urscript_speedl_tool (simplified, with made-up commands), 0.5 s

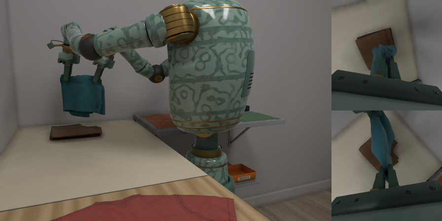R -317 63 1198, -44 88 19, 15 -13 98, 9. L -457 58 1218, -22 96 16, 14 -13 98, 7. Base. Camera 1125, 0 17 99, 100 0 0

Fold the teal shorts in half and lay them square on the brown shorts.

right: speedl(in_tool([0.032, 0.056, 0.047, -0.16, 0.08, -0.35]), a=5)
right: rq_move(242)
left: speedl(in_tool([0.039, 0.017, 0.032, -0.26, 0.08, -0.31]), a=5)
left: rq_move(245)
set_base([0.000, 0.000, 0.000])
